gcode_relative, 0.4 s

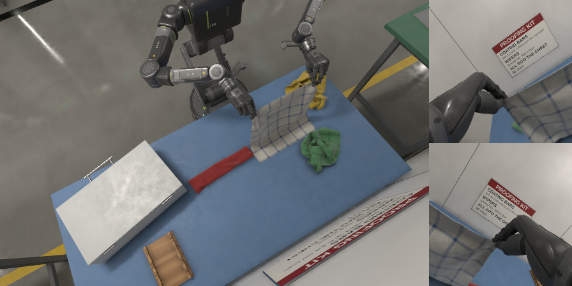R 656 -154 1121, 61 13 -78, 78 8 62, 0, tips 15 44 124, 26 47 125, 6 49 126, -10 43 56, -22 42 51. L 655 160 1122, 61 -13 -79, -78 8 -62, 0, tips 15 -43 124, 24 -47 125, 6 -47 125, -10 -43 56, -22 -42 51. Base. Camera 1040 -474 2019, -36 13 -92, 47 88 -6

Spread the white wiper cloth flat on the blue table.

T1 G91 G1 X-34.5 Y-0.5 Z-31.2 A-0.1 B0.9 C0.0 S0.0
T2 G91 G1 X-34.2 Y-0.4 Z-31.2 A0.3 B1.2 C0.1 S0.0
